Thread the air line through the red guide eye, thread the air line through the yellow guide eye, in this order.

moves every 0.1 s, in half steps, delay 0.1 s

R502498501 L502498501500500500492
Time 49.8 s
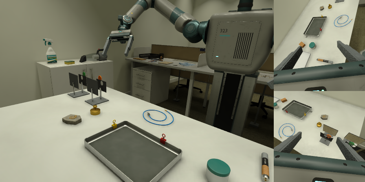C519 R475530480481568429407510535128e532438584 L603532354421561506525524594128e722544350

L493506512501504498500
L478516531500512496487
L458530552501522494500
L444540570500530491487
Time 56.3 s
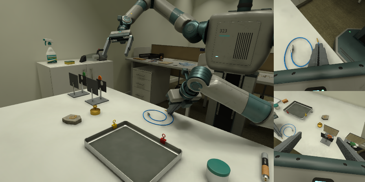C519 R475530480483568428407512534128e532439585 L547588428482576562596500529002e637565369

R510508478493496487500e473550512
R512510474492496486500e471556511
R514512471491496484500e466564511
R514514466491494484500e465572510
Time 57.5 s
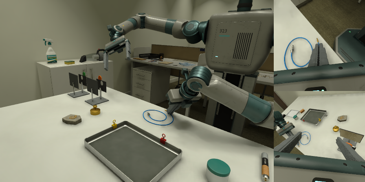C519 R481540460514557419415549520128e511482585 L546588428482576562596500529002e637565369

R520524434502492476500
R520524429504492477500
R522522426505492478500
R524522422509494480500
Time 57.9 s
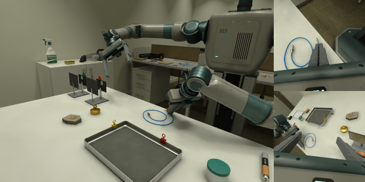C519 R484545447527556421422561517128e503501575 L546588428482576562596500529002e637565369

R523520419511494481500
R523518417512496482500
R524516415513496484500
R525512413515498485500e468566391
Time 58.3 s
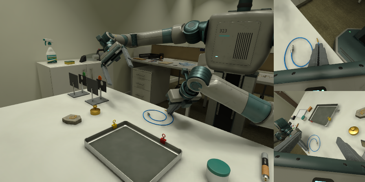C519 R488549433536557426430569518128e496515559 L546588428482577562596500529002e637565369

R527510412517498486500e473562387
R528506411517500489500e477556383
R529502413518500492500e483548381
R531498414518502492500e487540381
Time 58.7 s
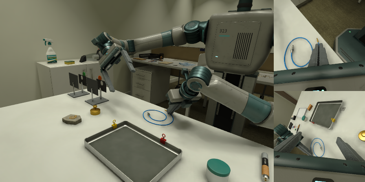C519 R492551417542561433436573525128e491525539 L546588428482576562596500529002e637565369

R532496417520504493500e491532383
R532492420519504494500e494524385
R530490425518504496500e499518390
R529488429517504498500e502512396
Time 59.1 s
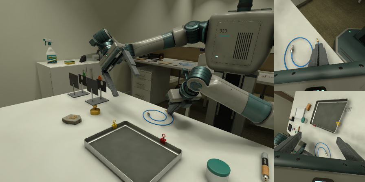C519 R497551402545566440440572535128e490530519 L546588428482576562596500529002e637565369

R531486435517506498500e505508403
R531486439514506499500e508504411
R530486446514506499500e509502416
R527486451512506500500e509500425
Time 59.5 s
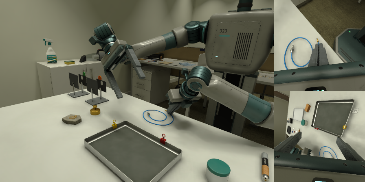C519 R502549390544571445442569543128e491531503 L546588428482576562596500529002e637565369

R526486457512506500500e510498432
R524486465509504500500e509496441
R520488472508504502500e509496450
R517490477506504501500e508496461
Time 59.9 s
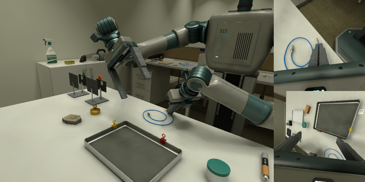C519 R506547383543575449444566550128e493531493 L546588428482576562596500529002e637565369

R514492483e506496469
R508494489e505498478
R506496494502500501500
hold
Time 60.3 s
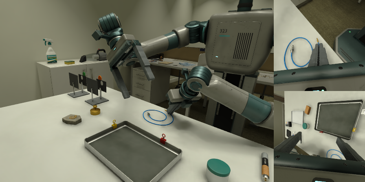C519 R508546380542576450445565552128e494530489 L546588428482576562596500529002e637565369

hold
hold
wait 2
R505496503
hold
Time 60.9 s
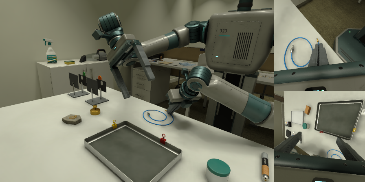C519 R508546380542576451444564553128e494530489 L546588428482576562596500529002e637565369

hold
hold
L501484494498490499500
L500468488498480499500
L495450479496468498500
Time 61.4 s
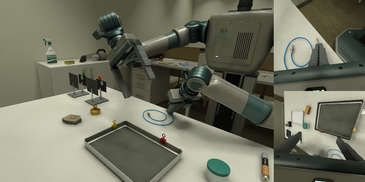C519 R508545380542576451444564553128e493530489 L546588428481577561595499530002e637565369

L496444475496462498500
L495450468498458499500
L496462466499456497500
L497476464501456498500
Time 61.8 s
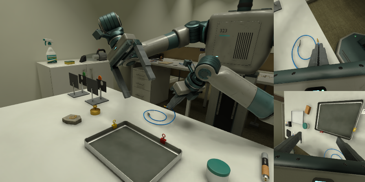C519 R508545380542576451444564553128e493530489 L545578423467578553585499553002e641563365

L497486464501456498500
L496492461501456498500e523518504
L496494461501456498500
L496496461501456498500
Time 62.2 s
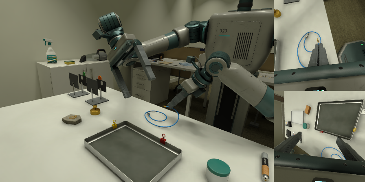C519 R508545380542576451444564553128e493530489 L544576416455578543567497574002e645565365

L497498460501456498500
L497500460501456498500
L498500458501456498500
L498500458500456500500
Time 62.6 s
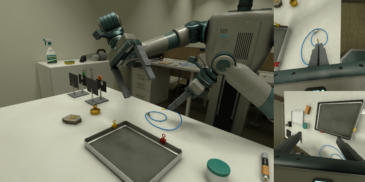C519 R508545380542576451444564553128e493530489 L543576410447579532547496588002e647567366

L498498458500454500500
L498498458500454500500
L498498458500456500500
L498498458499456502500
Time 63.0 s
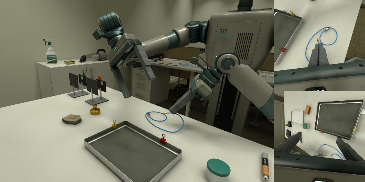C519 R508545380542576451444564553128e493530489 L542576402441579517521495598002e649570368

L498498458500456504500
L500498459500454504500
L500498459501456503500
L500498459501456503500e489506512
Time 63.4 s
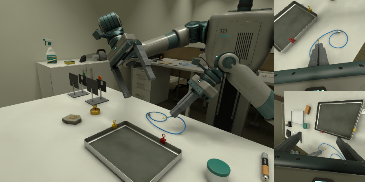C519 R508545380542576451444564553128e493530489 L541576394437578500494495600002e649573371

R505502498500500500462 L500498459501456503500e490494497
R514520487 L500498459500454504500e490484485
R525546475500500500460 L500498459500454504500e487478482
R534572462500500500460 L500500459500456504500e483476481
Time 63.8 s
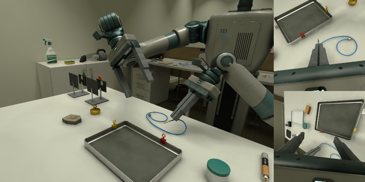C519 R509546379542576451444564553093e494531488 L541576387438577483467494594002e647572372

R540586456500500500462 L497500460500456504500e478472481
R541592454 L491502463500458504500e474460472
R540588456 L486504467497462505500e471440457
R534572464 L486504476497470505500e474438456
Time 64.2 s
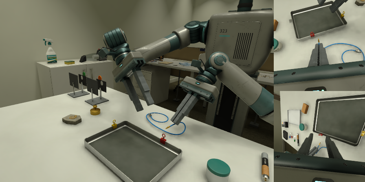C519 R516563371542576451445564553046e499540483 L539576379444575465440492580002e642565366

R526554473 L490504481498478504500e479446463
R517530486 L494500490499488502500e486468479
L498498495499494502500e494484490
L502498501
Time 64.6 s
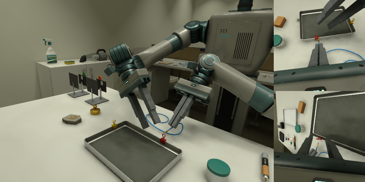C519 R519572366542576451444564553046e502543481 L537577376447573457431492572002e639558361

hold
hold
hold
hold
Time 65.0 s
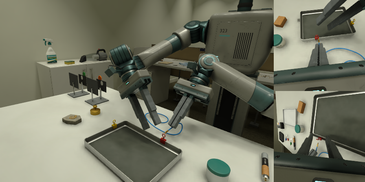C519 R520572366542576451444564553046e502543481 L537577376447573457430492571002e639557361

R502498501 L502498492e503492490
L501498485e508484481
L501498485
hold
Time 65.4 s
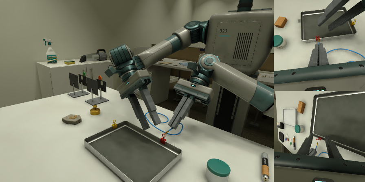C519 R520573366542576451445564553046e502544481 L537577374447573457430492571002e639556360

hold
hold
hold
L499496493e500488491
L494496485e500478484
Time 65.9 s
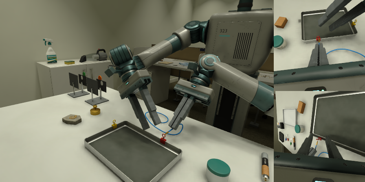C519 R520572366542576451445564553046e502544481 L537577374447573457430492571002e640555359

L489498483e497472480
L485502485e495474484
L482502483e494474485
L479502480e493472485
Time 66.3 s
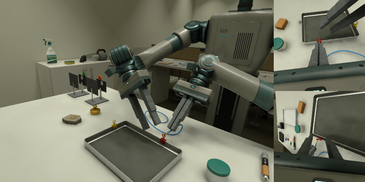C519 R520573366542576451445564553046e502543481 L535577371447573456430492571002e639550356

L479502480e492472486
L479502480e492474486
L485500485
hold
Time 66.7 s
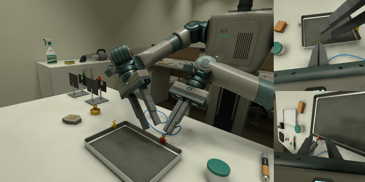C519 R520573366542576451445564553046e502544481 L531578367447573456430492571002e638546354

hold
hold
hold
R509512491501508498486
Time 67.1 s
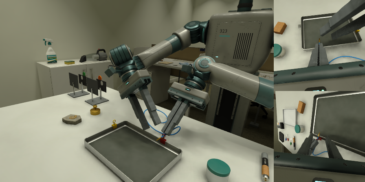C519 R520572366542576451445564553046e502544481 L530578366447573457430492571002e637545353

R516528484502512496477
R523538478504514497500
R521536477504512497500
R519530481
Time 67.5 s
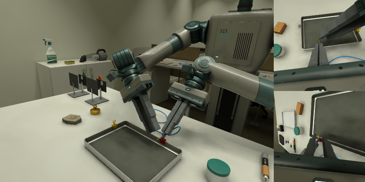C519 R521577364540576450449564557023e504546480 L530578366447573457430492571002e637545353

R516526484500504500500
R510516490
hold
hold
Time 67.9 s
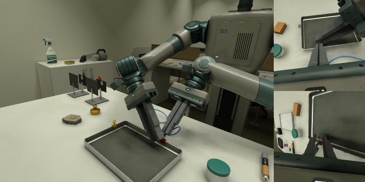C519 R524582361539577449451564559023e506549478 L530578366447573457430492571002e637545353

R504498502500500500477
hold
R502498501
hold
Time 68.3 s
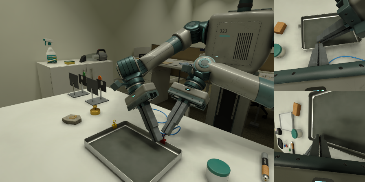C519 R524582361539577449451564559003e506549478 L530578366447573457430492571002e637545353

hold
hold
L502498501500500500525
hold
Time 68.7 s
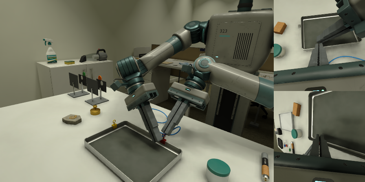C519 R524582361539577449451564559003e506549478 L530578366447573457430492571005e637545353

hold
hold
R497498494499498502500 L496498495504498497500
R485496481496492503500 L482502483508496493500
